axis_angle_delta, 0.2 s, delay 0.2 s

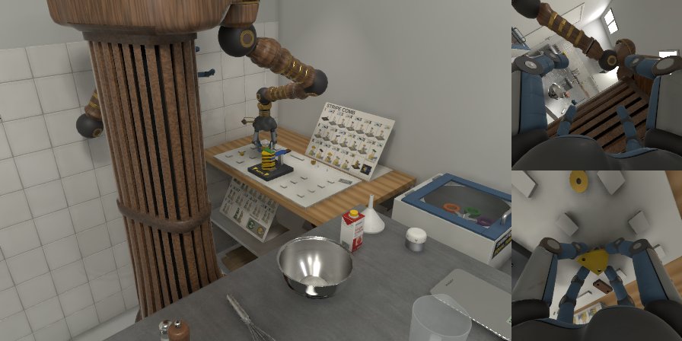R 639 -15 910, 0 0 -100, 96 -29 0, 54, tips 0 -37 179, 36 0 179, 0 36 179, -35 0 179. L 258 94 1388, -25 -92 30, 38 19 90, 138, tips 0 79 179, 78 0 179, 0 -79 179, -78 0 179. Base. Camera -1034 -995 1714, 76 48 -44, 52 -85 -2

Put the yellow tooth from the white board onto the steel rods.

right position: -1.6 -1.0 4.2; rotation: 0.02 -0.01 1.00 7.1; gripper: 3.9; thumb: 0.0 0.4 -0.1; index: -0.5 0.0 -0.2; middle: 0.0 -0.6 -0.2; ring: 0.5 0.0 -0.2
left gripper: 13.8; thumb: 0.0 0.0 0.0; index: 0.0 0.0 0.0; middle: 0.0 0.0 0.0; ring: 0.0 0.0 0.0
base: 0.0 0.0 0.0
